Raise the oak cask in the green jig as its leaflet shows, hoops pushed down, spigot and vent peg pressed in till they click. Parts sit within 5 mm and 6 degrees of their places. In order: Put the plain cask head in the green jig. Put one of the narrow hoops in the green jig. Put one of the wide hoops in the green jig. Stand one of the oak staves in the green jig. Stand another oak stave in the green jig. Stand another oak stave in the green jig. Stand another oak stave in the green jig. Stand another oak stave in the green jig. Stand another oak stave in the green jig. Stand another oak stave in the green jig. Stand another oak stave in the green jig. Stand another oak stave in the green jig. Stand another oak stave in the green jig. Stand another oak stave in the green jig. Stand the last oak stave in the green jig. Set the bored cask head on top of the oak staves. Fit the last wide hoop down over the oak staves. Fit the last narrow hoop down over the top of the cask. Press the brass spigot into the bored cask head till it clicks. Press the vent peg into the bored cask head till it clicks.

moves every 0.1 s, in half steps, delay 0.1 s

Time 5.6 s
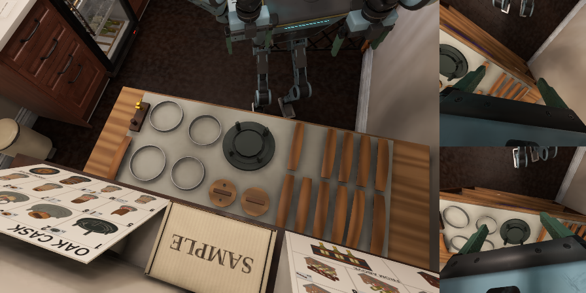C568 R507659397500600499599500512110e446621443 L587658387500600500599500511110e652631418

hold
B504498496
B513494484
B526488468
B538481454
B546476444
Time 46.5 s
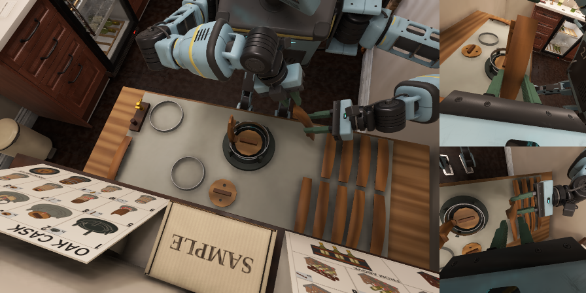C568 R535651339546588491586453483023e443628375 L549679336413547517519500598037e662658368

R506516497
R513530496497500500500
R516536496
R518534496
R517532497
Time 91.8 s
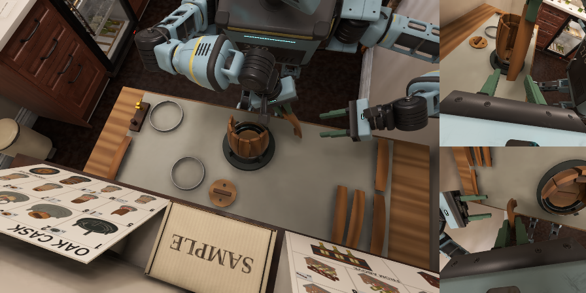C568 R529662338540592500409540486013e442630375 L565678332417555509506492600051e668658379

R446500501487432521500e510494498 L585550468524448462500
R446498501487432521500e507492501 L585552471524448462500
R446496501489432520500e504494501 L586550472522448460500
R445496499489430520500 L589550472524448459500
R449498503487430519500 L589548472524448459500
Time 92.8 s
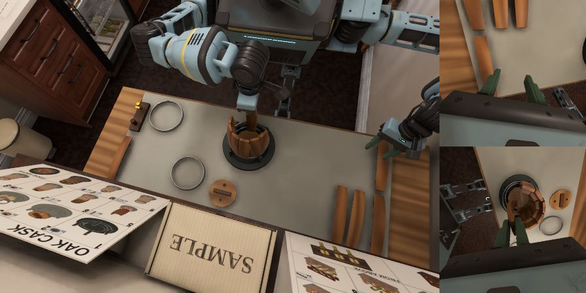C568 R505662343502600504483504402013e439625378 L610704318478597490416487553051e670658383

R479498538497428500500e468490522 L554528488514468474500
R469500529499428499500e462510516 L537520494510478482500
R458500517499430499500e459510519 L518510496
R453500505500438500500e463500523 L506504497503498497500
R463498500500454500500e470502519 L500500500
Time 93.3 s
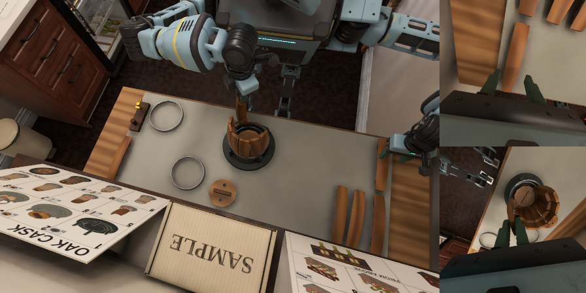C568 R498662352500600500548500412013e430625383 L624710315500600500404500528051e667660378

R475500500500468500500e483508509
R487500499501484501500
hold
R500500500500500500500
hold
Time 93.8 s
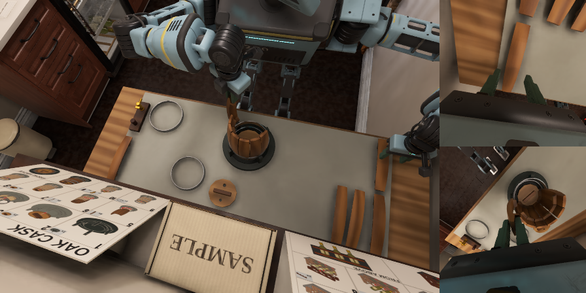C568 R492662352499600500569500428013e426626385 L624710315500600500404500528051e667660378

hold
hold
hold
R507512490500504500500 L500524500
R513528481501508501500 L499548499
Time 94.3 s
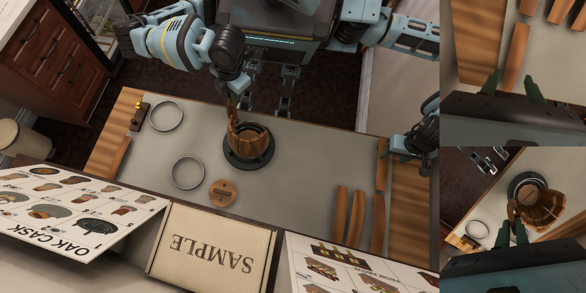C568 R492663352500600500568500427013e426627385 L624712315500600500404500528051e667660378

R511544483 L499556499500502500500
R506552491 L499552499
R501552499 L499544501
R500548500 L499538501
R501540499 L500522500
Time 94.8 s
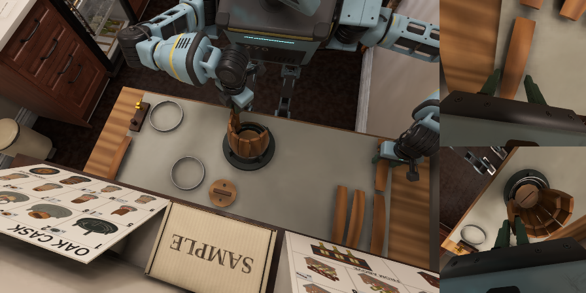C568 R494676349499600500567501425013e426633382 L623725315500600500404500529051e667662377

R503532497500498500500e496510499
R500522497500494500500
R499514496500492500500
R499510496 L500500500
R500504500500498500500
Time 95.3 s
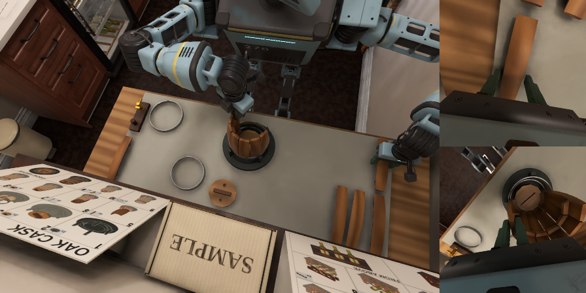C568 R494682348499600500570501428013e426635381 L623726315500600500404500528051e667662377

R500500500
R500498500
hold
hold
R500500500500500500511 L500500500500500500460
L500500500500500500460
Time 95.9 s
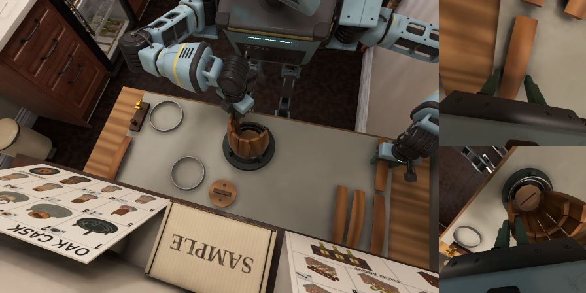C568 R494682348499600500570501428017e426636381 L623726314500600500404500528044e667662377

L500500500500500500460
L500500500500500500490
R500488500 L500488500500500500490
R500468500 L500466500500500500490
R506450500500506500500 L494438500497502503500
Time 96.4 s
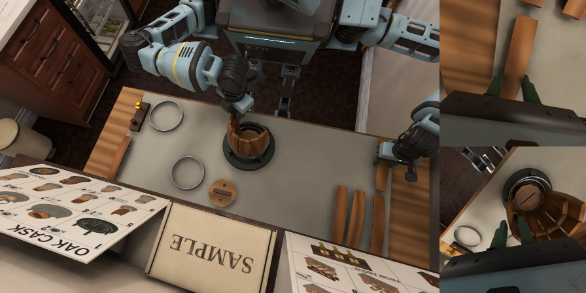C568 R494680348499600500570501428024e426635381 L623724314500600500404500528037e667662377

R511438500503518497500 L483412503496508507500
R521446498507536496500 L459410510490522516500
R530466495511554494500 L424428518483538528500
R537480494515564493500e525480494 L403446522478550537500
R540484494517568491500 L394456525476554541500
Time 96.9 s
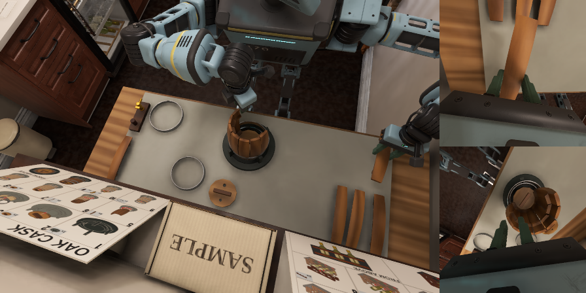C568 R499667348504600507544504410024e431629381 L611704317484598491413490549037e669659380

R541484495514568491500 L391460528476554544500
R541484495514568491500 L390462529476554544500
R540482494514568491500 L390460529475556543500
R540484491514568491500 L391460531475556543500
R540484491515568493500e513484501 L391458534476556544500
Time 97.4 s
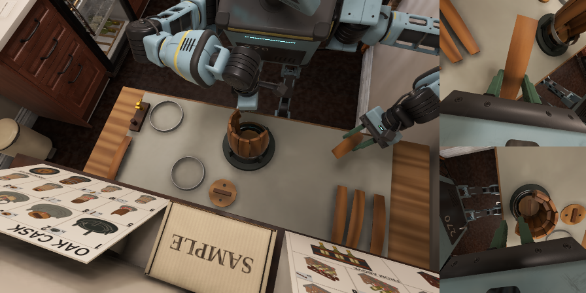C568 R510663346519597513482517403024e436625380 L582693325443581490456480588037e670658383

R540484491515568493500e511478506 L394458534476554544500e487502468
R542482491514568491500 L400460533476552541500
R541482490514568491500 L406460533476550538500
R538482490514568491500 L422470528482542533500
R538484490514568491500 L444478520488530524500
